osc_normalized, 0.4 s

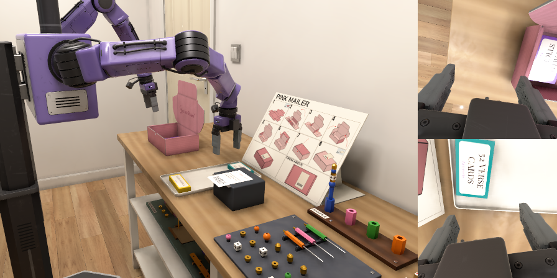R 557 -230 82, 0 0 -100, -99 -14 0, 92. L 501 320 142, 17 -1 -99, -8 -100 0, 94. Base. Camera -116 -1159 474, 51 80 -30, 84 -54 0

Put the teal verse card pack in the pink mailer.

[0.096, -0.266, -0.129, -0.002, -0.002, -0.354, -0.97, 0.000, 0.000, 0.000, 0.000, 0.000, 0.000, -1.00, 0.000, 0.000, 0.000]
